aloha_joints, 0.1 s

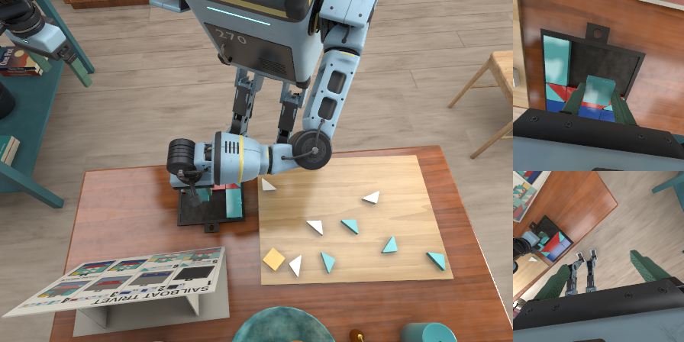R joints 137 53 -88 101 109 -107 51, 461 -294 408, 0 0 -100, 0 -100 0, 110. L joints 82 8 -70 81 57 -99 91, 499 9 79, -1 1 -100, 46 -89 -2, 47. Torso joints 439. Camera 748 328 918, -40 -20 -89, -41 91 -2
[1.425, 0.143, -1.216, 1.405, 0.989, -1.726, 1.595, 0.43, 2.388, 0.933, -1.541, 1.770, 1.897, -1.873, 0.890, 1.00, 0.439]

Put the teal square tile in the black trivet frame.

[1.441, 0.039, -1.226, 1.247, 0.958, -1.677, 1.563, 0.38, 2.388, 0.933, -1.541, 1.771, 1.898, -1.872, 0.891, 1.00, 0.439]
